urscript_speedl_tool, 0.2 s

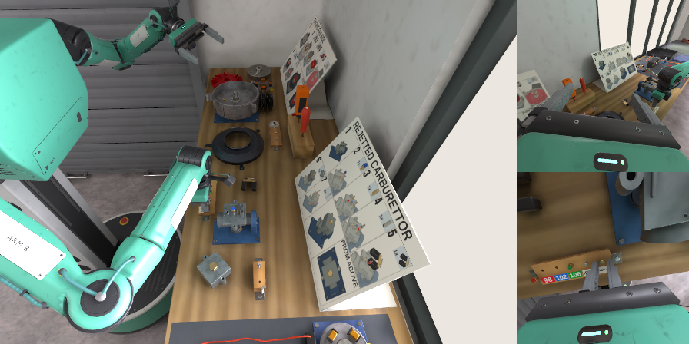R -170 730 502, 0 100 0, 0 0 -100, 17. L -166 403 891, 77 23 -60, -64 22 -74, 110. Base. Camera 764, 0 75 66, 100 0 0

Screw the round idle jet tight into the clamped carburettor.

speedl(in_tool([0.003, 0.000, 0.023, 0.00, 0.00, 0.00]), a=5) # right
rq_move(216) # right
speedl(in_tool([0.000, 0.000, 0.000, 0.00, 0.00, 0.00]), a=5) # left
rq_move(0) # left
set_base([0.000, 0.000, 0.00])
